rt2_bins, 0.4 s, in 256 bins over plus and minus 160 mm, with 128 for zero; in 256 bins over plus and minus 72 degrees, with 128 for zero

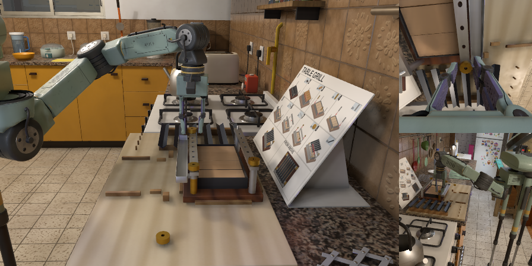R 693 1 104, 0 0 -100, -95 30 0, 33. Base. Camera 481 -860 401, 25 91 -34, 97 -26 1

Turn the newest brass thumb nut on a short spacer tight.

0 128 128 128 128 128 175 222 128 128 128
